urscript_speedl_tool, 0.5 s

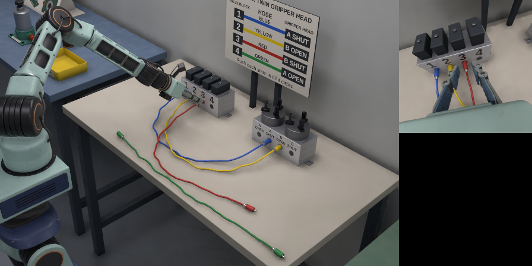R -18 1081 1786, 57 65 50, 66 -1 -75, 37. Base. Camera 1156, 0 57 82, 100 0 0

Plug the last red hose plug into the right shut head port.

speedl(in_tool([-0.045, 0.167, -0.114, -0.36, -0.11, 0.33]), a=5)
rq_move(188)
set_base([0.000, 0.000, 0.000])
